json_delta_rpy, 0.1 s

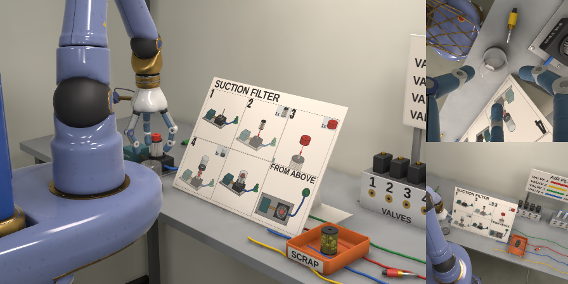R 339 173 942, 0 0 -100, 100 2 0, 66, tips 0 -41 147, 35 20 147, -35 21 147. Base. Camera -554 -1049 1448, 64 71 -31, 74 -67 -1

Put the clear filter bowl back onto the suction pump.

{"arm": {"position": {"x": -0.2, "y": -0.4, "z": -1.0}, "rotation": {"roll": 0.0, "pitch": -0.2, "yaw": 1.7}}}
